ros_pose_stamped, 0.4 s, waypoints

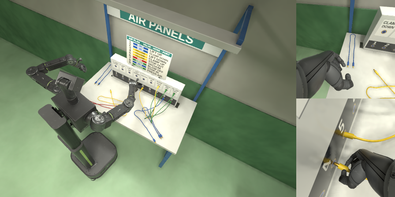R 690 11 859, 37 73 -58, 13 -66 -74, 3, tips 15 27 90, 15 48 92, 6 38 52, -8 36 47, -18 35 42. L 393 369 1056, 10 -61 -78, -64 -64 42, 13, tips 14 -21 90, 14 -57 91, 5 -37 62, -8 -33 55, -18 -32 50. Base. Camera -159 -703 2212, 50 30 -81, 63 -77 10
right_pose: {position: {x: 0.6899, y: 0.0112, z: 0.8590}, orientation: {x: -0.889, y: 0.019, z: -0.198, w: 0.412}}
right_gripper: {position: 0.0032}
right_thumb: {thumb_x: 0.0155, thumb_y: 0.0273, thumb_z: 0.0898}
right_index: {index_x: 0.0153, index_y: 0.0482, index_z: 0.0916}
right_middle: {middle_x: 0.0056, middle_y: 0.0379, middle_z: 0.0525}
right_ring: {ring_x: -0.0085, ring_y: 0.0360, ring_z: 0.0466}
right_little: {little_x: -0.0183, little_y: 0.0354, little_z: 0.0424}
left_pose: {position: {x: 0.3931, y: 0.3686, z: 1.0562}, orientation: {x: 0.893, y: -0.309, z: 0.155, w: 0.289}}
left_gripper: {position: 0.0132}
left_thumb: {thumb_x: 0.0141, thumb_y: -0.0211, thumb_z: 0.0904}
left_index: {index_x: 0.0142, index_y: -0.0573, index_z: 0.0911}
left_middle: {middle_x: 0.0055, middle_y: -0.0366, middle_z: 0.0621}
left_ring: {ring_x: -0.0079, ring_y: -0.0333, ring_z: 0.0551}
left_little: {little_x: -0.0178, little_y: -0.0323, little_z: 0.0496}
base: {forward: 0.0000, left: 0.0000, turn_left: 0.000}

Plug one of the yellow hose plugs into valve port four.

right_pose: {position: {x: 0.6883, y: 0.0100, z: 0.8609}, orientation: {x: -0.889, y: 0.019, z: -0.197, w: 0.412}}
right_gripper: {position: 0.0000}
right_thumb: {thumb_x: 0.0178, thumb_y: 0.0474, thumb_z: 0.0784}
right_index: {index_x: 0.0198, index_y: 0.0287, index_z: 0.0771}
right_middle: {middle_x: 0.0056, middle_y: 0.0378, middle_z: 0.0526}
right_ring: {ring_x: -0.0087, ring_y: 0.0367, ring_z: 0.0461}
right_little: {little_x: -0.0179, little_y: 0.0350, little_z: 0.0427}
left_pose: {position: {x: 0.3935, y: 0.3686, z: 1.0560}, orientation: {x: 0.893, y: -0.309, z: 0.155, w: 0.289}}
left_thumb: {thumb_x: 0.0142, thumb_y: -0.0210, thumb_z: 0.0904}
left_index: {index_x: 0.0141, index_y: -0.0578, index_z: 0.0911}
left_middle: {middle_x: 0.0047, middle_y: -0.0361, middle_z: 0.0620}
left_little: {little_x: -0.0176, little_y: -0.0323, little_z: 0.0496}
base: {forward: 0.0000, left: -0.0001, turn_left: 0.000}
